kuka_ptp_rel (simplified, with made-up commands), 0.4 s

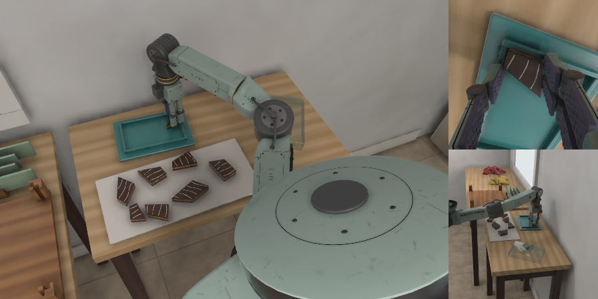R joints 48 110 -92 69 -70 95 110, 823 -127 44, 0 0 -100, -100 -3 0, 45. Torso joints 582. Base. Camera 62 224 888, 51 -37 -78, -58 -82 2

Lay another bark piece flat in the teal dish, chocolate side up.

PTP_REL {A1 -0.09, A2 0.37, A3 0.23, A4 -0.14, A5 0.26, A6 0.36, A7 0.07}
GRIP(53.3)
